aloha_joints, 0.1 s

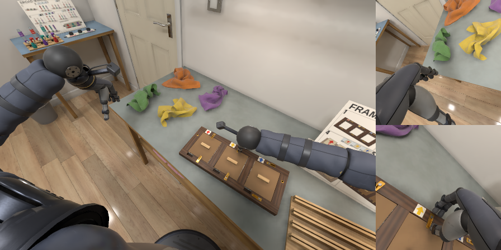R joints 74 24 -100 98 35 -82 101, 552 -64 39, 0 -1 -100, 96 -27 0, 20, tips 14 29 124, 24 65 126, 6 64 126, -10 40 66, -21 39 60. L joints 1 74 16 123 63 -95 48, 423 436 227, -14 -6 -99, -90 -40 15, 96, tips 15 12 123, 21 -106 124, 4 -106 125, -13 -107 122, -28 -104 102. Torso joints 663. Base. Camera 124 27 612, 62 23 -75, 35 -94 0
[0.021, 1.291, 0.276, 2.140, 1.092, -1.655, 0.835, 1.00, 0.015, 0.012, 0.123, 0.021, -0.106, 0.124, 0.004, -0.106, 0.125, -0.013, -0.107, 0.122, -0.028, -0.104, 0.102, 1.286, 0.412, -1.741, 1.714, 0.612, -1.424, 1.756, 0.21, 0.014, 0.029, 0.124, 0.024, 0.065, 0.126, 0.006, 0.064, 0.126, -0.010, 0.040, 0.066, -0.021, 0.039, 0.060, 0.663, 0.000, 0.000, 0.000]

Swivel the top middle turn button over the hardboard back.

[0.020, 1.289, 0.278, 2.140, 1.091, -1.655, 0.834, 1.00, 0.015, 0.012, 0.123, 0.021, -0.106, 0.124, 0.004, -0.106, 0.125, -0.013, -0.107, 0.122, -0.028, -0.104, 0.102, 1.309, 0.426, -1.720, 1.745, 0.636, -1.450, 1.743, 0.22, 0.015, 0.029, 0.124, 0.024, 0.065, 0.126, 0.006, 0.064, 0.126, -0.010, 0.040, 0.066, -0.021, 0.039, 0.059, 0.663, 0.000, 0.000, 0.001]
